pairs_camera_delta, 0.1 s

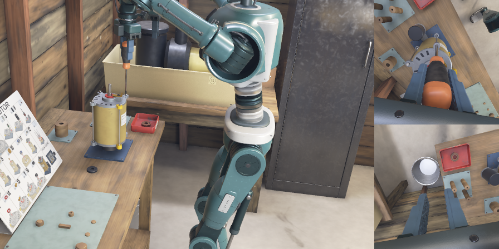R -130 -369 1978, -7 89 44, -11 43 -89, 25. L -219 -253 1754, -8 90 43, 61 38 -69, 29. Base. Camera 921, 7 -90 -43

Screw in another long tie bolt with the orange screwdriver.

R: position x=+0 y=+0 z=+0 | L: position x=+0 y=+5 z=+1 rotation rx=-0.8 ry=+9.9 rz=+4.8 grip=-28 | base forward=+0 left=+0 turn_left=+0.0
